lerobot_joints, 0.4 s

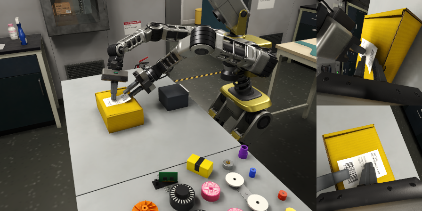R joints 100 14 -107 55 -58 55 -57, 628 -17 97, 25 47 -84, 97 -7 24, 0. L joints 116 -1 -128 97 -131 68 31, 563 -16 101, 87 6 -49, -49 -3 -87, 20. Torso joints 345. Base. Camera 764 967 623, -29 -81 -51, -94 35 -2
{"right_j1.pos": 100.2, "right_j2.pos": 14.4, "right_j3.pos": -106.6, "right_j4.pos": 54.9, "right_j5.pos": -58.3, "right_j6.pos": 55.4, "right_j7.pos": -56.8, "right_grip.pos": 0, "left_j1.pos": 116.2, "left_j2.pos": -1.2, "left_j3.pos": -127.5, "left_j4.pos": 96.7, "left_j5.pos": -131.2, "left_j6.pos": 67.7, "left_j7.pos": 31.0, "left_grip.pos": 18, "t1.pos": 345.3, "forward.pos": 0.0, "left.pos": 0.0, "turn_left.pos": 0.0}

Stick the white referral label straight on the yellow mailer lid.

{"right_j1.pos": 99.7, "right_j2.pos": 14.0, "right_j3.pos": -106.7, "right_j4.pos": 54.0, "right_j5.pos": -58.3, "right_j6.pos": 55.5, "right_j7.pos": -57.2, "right_grip.pos": 0, "left_j1.pos": 120.5, "left_j2.pos": -0.4, "left_j3.pos": -123.8, "left_j4.pos": 105.2, "left_j5.pos": -128.0, "left_j6.pos": 73.2, "left_j7.pos": 33.1, "left_grip.pos": 18, "t1.pos": 345.0, "forward.pos": -0.2, "left.pos": 0.0, "turn_left.pos": 0.0}
